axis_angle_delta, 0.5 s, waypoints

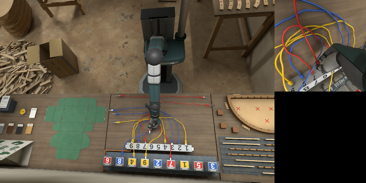R 636 -64 75, 65 -56 -51, 5 70 -71, 1, tips 12 36 124, 16 58 126, 7 45 62. Base. Camera 856 31 1388, -37 -14 -92, -5 99 -14

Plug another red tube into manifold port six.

position: 3.7 1.7 -3.6; rotation: -0.24 0.21 0.95 3.4; gripper: 0.0; thumb: 0.6 1.6 -0.6; index: 0.3 -1.6 -0.7; middle: 0.0 0.0 0.0
base: 0.0 0.0 0.0
